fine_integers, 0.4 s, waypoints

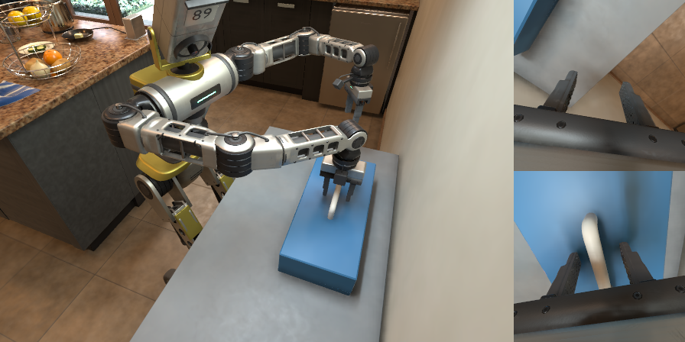R 508 92 106, 1 0 -100, 96 28 1, 55. L 395 415 167, 0 0 -100, -71 70 0, 60. Base. Camera 698 -541 767, -44 59 -68, 80 60 0
50803,9206,10589,18853,25089,111,5536,39529,41488,16660,-12168,28949,-25,6009,0,0,0

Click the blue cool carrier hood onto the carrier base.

50537,9198,12696,18881,25043,-24,7013,39552,41495,16590,-12170,28953,-23,6009,-4,-2,-3
